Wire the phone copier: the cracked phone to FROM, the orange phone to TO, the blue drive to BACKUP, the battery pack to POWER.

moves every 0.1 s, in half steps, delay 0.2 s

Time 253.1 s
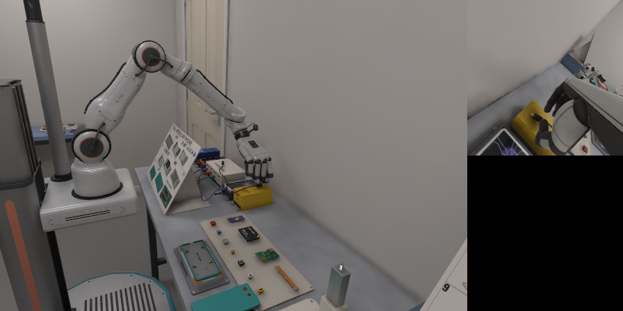C520 R527622510502600498563497422008t524546654i525588657m509561605r486557594l469555585e425500495

R498528499
R498516499
Rt500500501
hold
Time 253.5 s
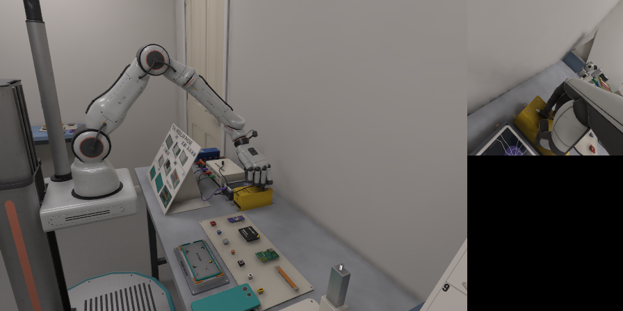C520 R528629510503600498563497422007t524546654i525588656m509561605r486557594l469555585e428502497

Ri500500501
Rt501502501i500498501
Rt500504501i500496501
Ri500496500
R497506498t500503500i500495500
Rt500502500i500496500
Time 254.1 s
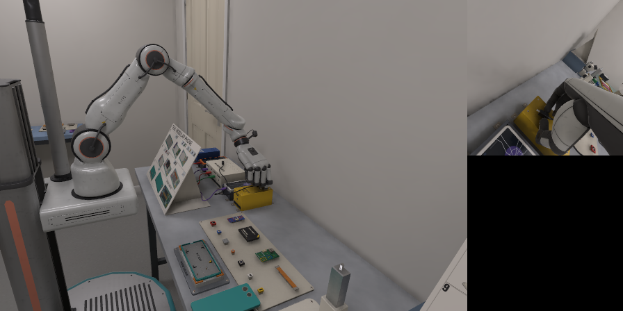C520 R528628510503600498563497422003t524549654i525585656m509561605r486557594l469555585e428502497

Rt500502500i500500501
Rt500503500
Rt501500500i500498500l501500499
Rt501504498i501493498m500500497r500500497l501501497
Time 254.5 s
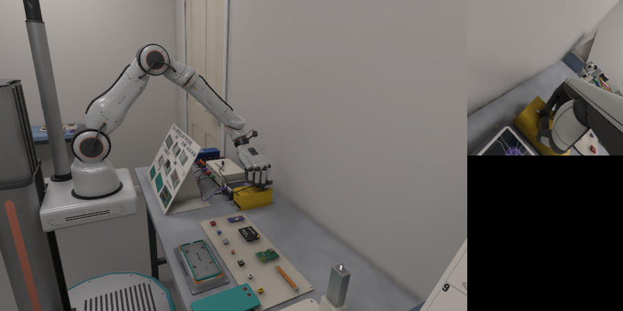C520 R528628509503600498563497422000t524551654i526584656m509561605r486557594l469555585e428502497

Rt502508496i502489495m500500495r500500496l501501496
Rt501509496i502489495r500500496l501501496
Rt501509496i502489495m500500495r500500496l501501496
Ri501490497m500500496r500500496
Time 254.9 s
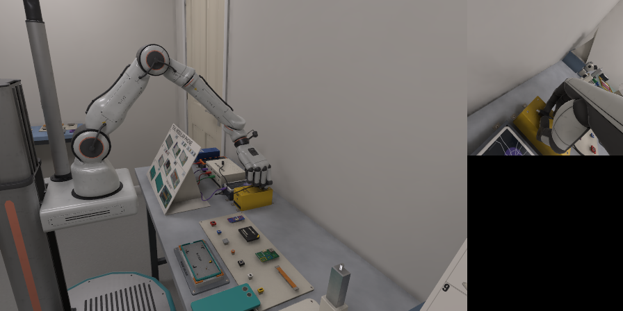C520 R528629509503600498563497422000t525553653i526581655m509561601r486557591l470556581e428502497

Rm500500496r500501496l500501497
Rm500500496r500501496l500500497
R496498499i502491496m500500496r500501496l500501497
R496492499m500500496r499501496l500501497
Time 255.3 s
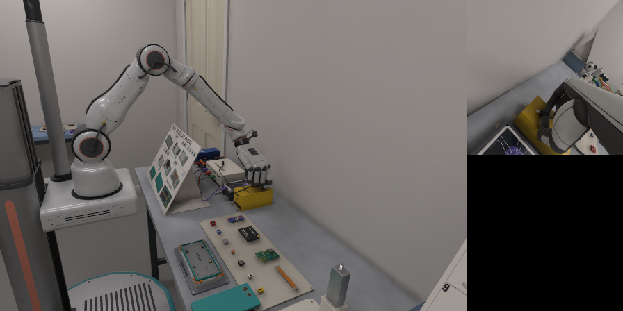C520 R528629509503600498563497422000t524553653i526581655m509562596r486558586l470557577e428502497

R498486499m500501497r499501497l500501497
R498480499
R498480499m500502498r500502498l500501498
R498480499
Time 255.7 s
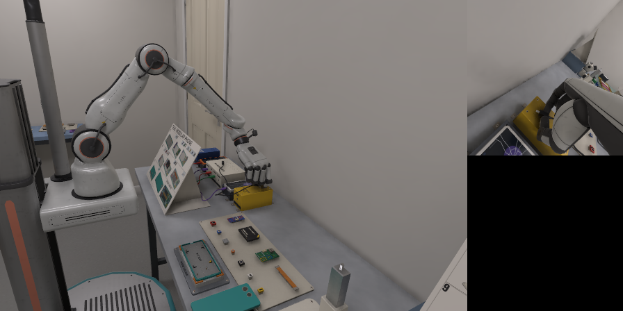C520 R528627510503600498563497422000t524553653i526581656m509562591r486558581l469559573e428502496

R498476499
R498474499
R498482499
hold
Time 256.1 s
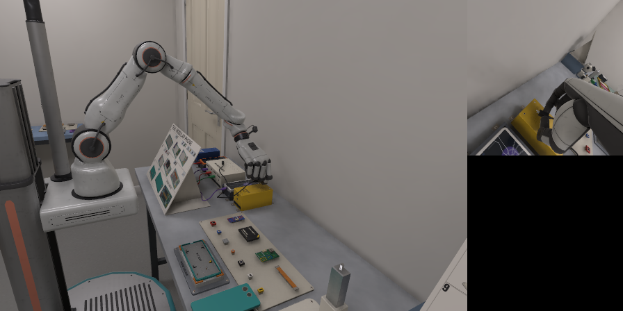C520 R527622510503600498563497422000t524553654i526581656m509564589r486560580l469560572e426500496

hold
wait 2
R495498496505504491500
R489496494509508482500
R483494492510510475500
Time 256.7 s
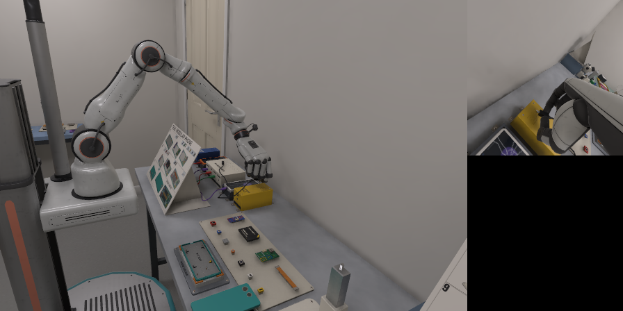C520 R527621510503600498563497422000t524553654i526581656m509564589r486560580l469560572e425500495

R482496491512512471500
R481498492513512470500
R482498494512512471500
R484498495510510477500
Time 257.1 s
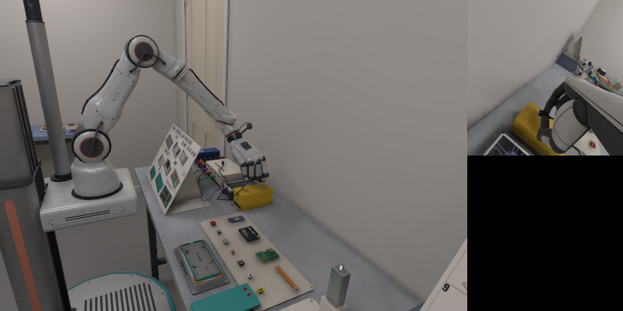C520 R526620508520598505556493417000t524553653i526581656m509564589r486560580l469560572e419496493

R488498496508508483500
R494498495505504491500
hold
hold
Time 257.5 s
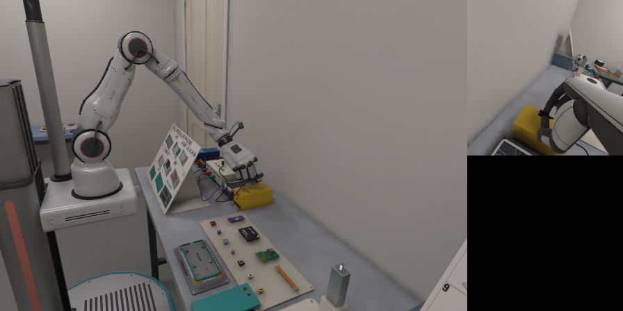C520 R523620508538592510548490413000t524553653i526581656m509564589r486560580l469560572e415493492

hold
R486498492501504508500
R474496485502508517500
R464494477502512524500
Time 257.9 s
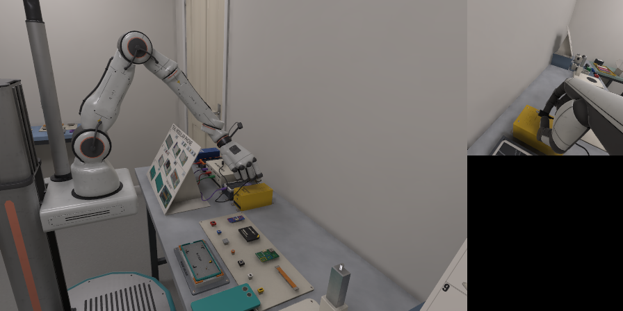C520 R523620507538592510547490412000t524553653i526581656m509564589r486560580l469560572e415493492

R457496474502514530500
R454498474503512532500
R453500473501512531500
R443506468502510527500
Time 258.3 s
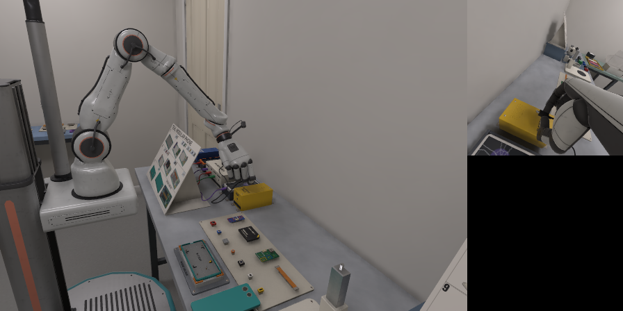C520 R514620503521597509540500408000t524553653i526581656m509564589r486560580l469560572e413492490

R436516468501508521500
R442532470500506513500
R457550477501504508500
R477558487
